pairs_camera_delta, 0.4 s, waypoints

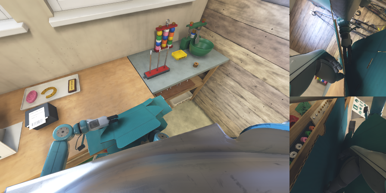R -29 148 609, 4 -30 95, -100 -9 1, 96, tips 15 -9 123, 21 98 126, 4 106 125. L -176 136 561, 39 4 92, -84 43 33, 10, tips 14 -34 124, 21 -59 125, 4 -59 125. Base. Head -15 57. Camera 607, 0 -54 -84

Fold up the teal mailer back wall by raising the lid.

R: position x=+5 y=+2 z=+8 rotation rx=-0.4 ry=+1.5 rz=-0.3 grip=-15 thumb thumb_x=+2 thumb_y=+1 thumb_z=+0 index index_x=+5 index_y=-9 index_z=+2 middle middle_x=+0 middle_y=+0 middle_z=+0 | L: position x=+3 y=+5 z=+5 rotation rx=-0.5 ry=-0.2 rz=-0.2 grip=+2 thumb thumb_x=+3 thumb_y=+0 thumb_z=+0 index index_x=+0 index_y=+0 index_z=+0 middle middle_x=+0 middle_y=+0 middle_z=+0 | base forward=+0 left=+0 turn_left=+0.0
